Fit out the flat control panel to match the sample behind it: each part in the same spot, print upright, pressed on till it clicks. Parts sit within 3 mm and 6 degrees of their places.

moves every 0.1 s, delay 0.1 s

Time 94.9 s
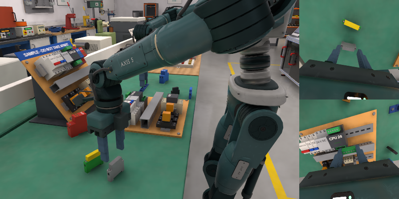C522 R495572483501600501524499597039e527506550 L476585375500600500553500585051e528497332

R501516487
R500513496
R500508499
R500504500
hold
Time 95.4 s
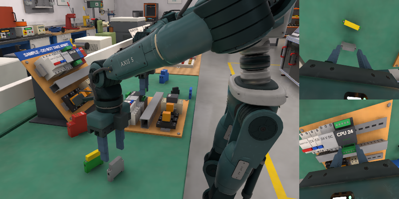C522 R495578475501600500524500597039e526510543 L476584375500600500553500585051e528497332

hold
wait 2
R500501501500499501500 L500505499
R500503501 L500511499
R500505500 L501515499
R500506500 L500515500
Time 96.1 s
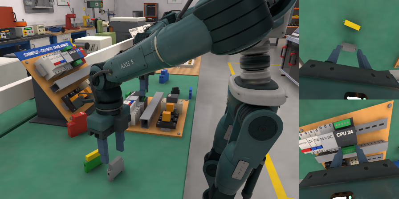C522 R495579475500600500523500597039e526510544 L476587375500600500553500585051e528498332

R500508500 L500512500
R500511500 L500508500500499501481
R500511500 L500504500
R500511500 L500502500500500500500
R500509500
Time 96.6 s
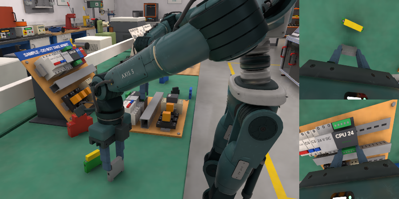C522 R495583475499600500523500597039e526512543 L477592375500600500552501585042e527500333

R500509501
hold
hold
R500505501 L500495500
R500502501 L500488500
R500500500 L499476500
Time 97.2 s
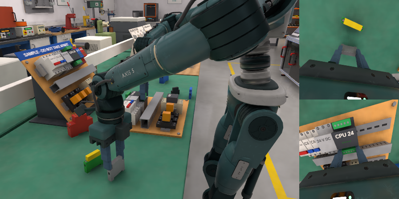C522 R495583475500600500523500597039e526512543 L477591375500600500552500585041e527500333

R500499500 L499469500
L500470500
L500477500
L500488500
L500496500
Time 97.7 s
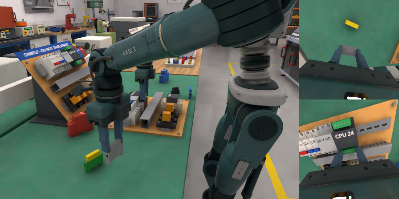C522 R495583475500600500523500597039e526512543 L476577375500600500552501585041e530495330

hold
hold
R500499500500500500515 L502496503500501500500
R500500500500500500510 L504489508500503500500
L509475520500507500500
R500500501 L515465533500510500500
